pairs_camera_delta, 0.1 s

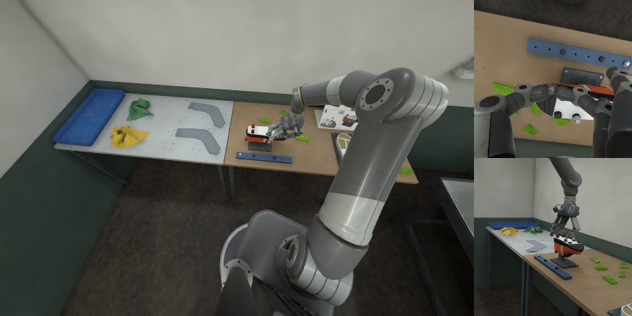R 275 -120 912, 0 50 87, -100 1 0, 10, tips 0 -20 158, 30 95 177, 0 14 160, -30 96 176. Camera 934, 0 -50 -87

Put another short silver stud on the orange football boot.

position x=-12 y=-46 z=+29 rotation rx=+0.0 ry=+10.0 rz=+17.4 grip=-10 thumb thumb_x=+0 thumb_y=+9 thumb_z=-5 index index_x=+0 index_y=+0 index_z=-1 middle middle_x=+0 middle_y=-14 middle_z=-8 ring ring_x=+0 ring_y=+0 ring_z=+0
